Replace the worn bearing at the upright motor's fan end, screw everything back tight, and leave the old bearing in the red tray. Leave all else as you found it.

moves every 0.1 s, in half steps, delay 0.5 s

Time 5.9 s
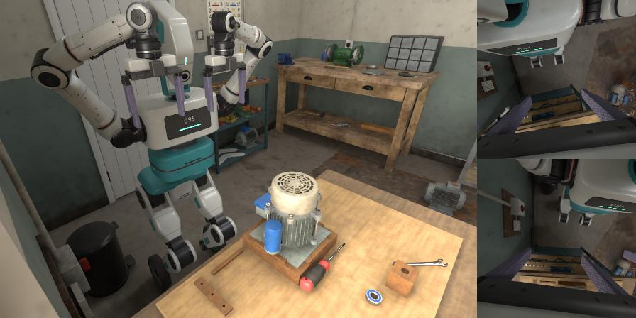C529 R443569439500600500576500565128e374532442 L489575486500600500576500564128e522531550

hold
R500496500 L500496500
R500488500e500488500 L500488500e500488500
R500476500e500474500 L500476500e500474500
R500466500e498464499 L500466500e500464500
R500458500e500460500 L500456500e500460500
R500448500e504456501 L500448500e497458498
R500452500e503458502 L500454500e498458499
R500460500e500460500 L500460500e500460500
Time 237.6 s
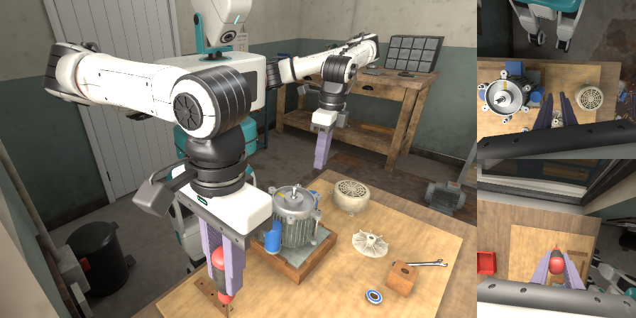C529 R495587319500600500429500571029e436522365 L557599418496600503573500569018e599531478

L490500459495608511500e482516463
L490500459492608511500
L490500461492606511500
L490500461492606511500
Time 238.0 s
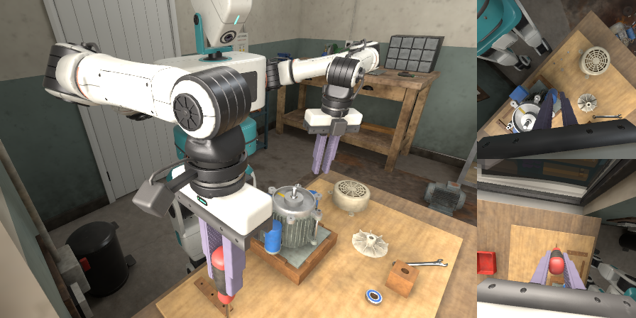C529 R495587319500600500429500571029e436521365 L555599409494600506600507493018e596535469

L492500460492608511500e473512462
L490500459491608513500e472510463
L490500459490606515500e471510465
L492500460490606515500e468508465
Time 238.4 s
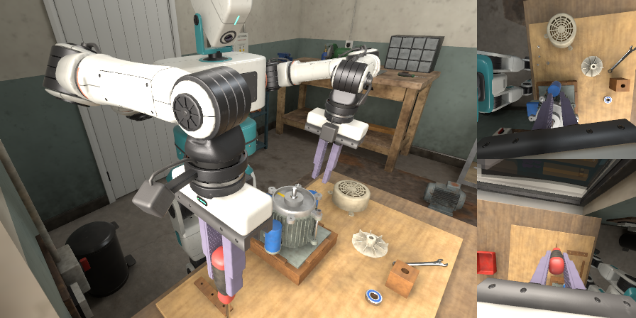C529 R495587319500600500429500571029e436522365 L553599400491599508562512422018e592540460

L492500460490608515500e465512466
L490500459489608516500e463510466
L490502459487606518500e460508467
L491504464489598516500e461506472
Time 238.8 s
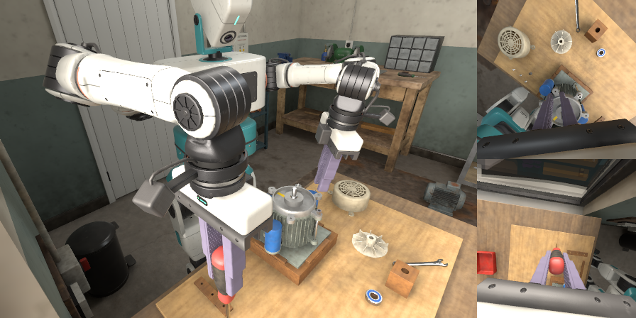C529 R495587319500600500429500571029e436522365 L550599391489599511484509402018e585542452

L494516477490564510500
L498528489495528504500
L500530497
L500524500500500500482
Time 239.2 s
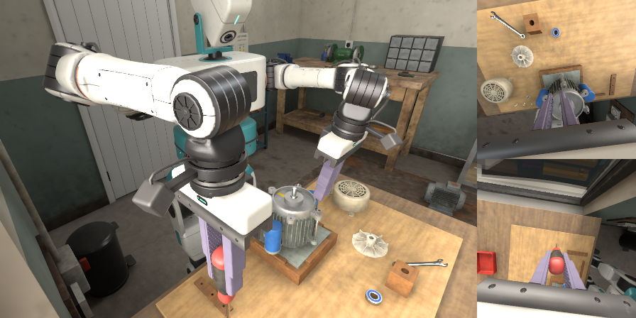C529 R495587319500600500429500571029e436521365 L548599382486598514417496445018e576544443

L502514501
hold
hold
L503500500498500499500
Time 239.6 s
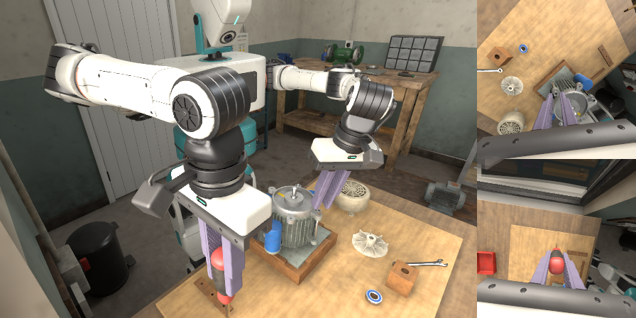C529 R495587319500600500429500571029e436522365 L547603378485598515402488482018e573547441

L503500500
hold
hold
L503500500507454493500
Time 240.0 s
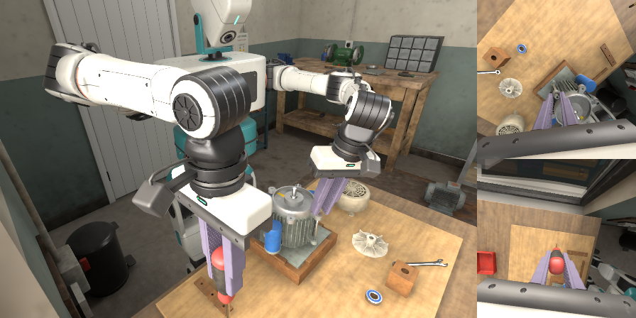C529 R495587319500600500429500571029e436522365 L547606378485598515402488482011e573548441

L501500498514410488500e500492503
L501500498516394484500
L503500500517394483500
L502500501517394483500
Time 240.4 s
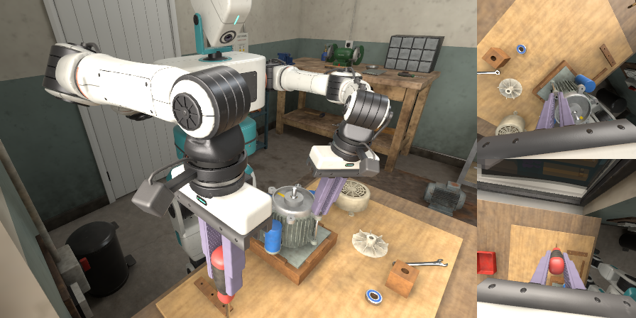C529 R495587319500600500429500571029e436522365 L547606378485598515402488482010e573548441

L502502501517392483500e500488500
L500502500519392484500
L499502502519394484500
L497502500519394484500
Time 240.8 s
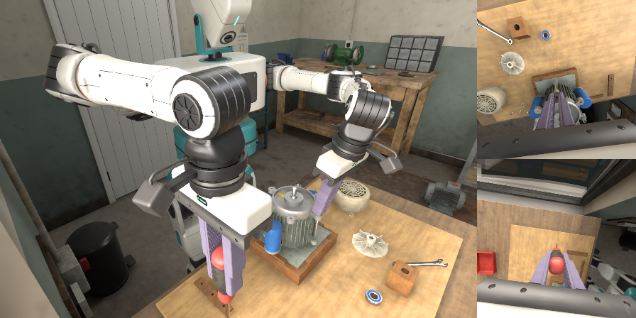C529 R495587319500600500429500571029e436522366 L547605378485598514440502420010e573547441

L497502500516394484500e500490500
L498504499516394484500
L496508502518394485500
L497508500512420489500
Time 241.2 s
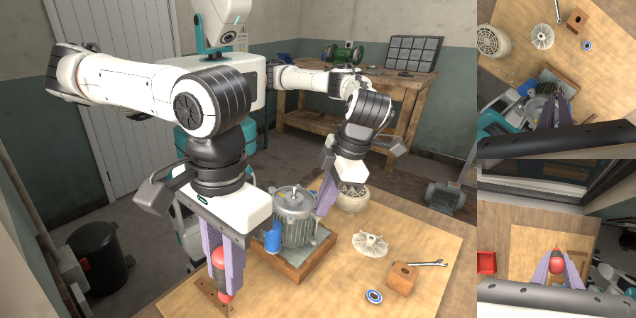C529 R495587319500600500429500571029e436522365 L547605378485598514518517403009e574546441

L497508500506464495500
L497508500503492500500
hold
hold
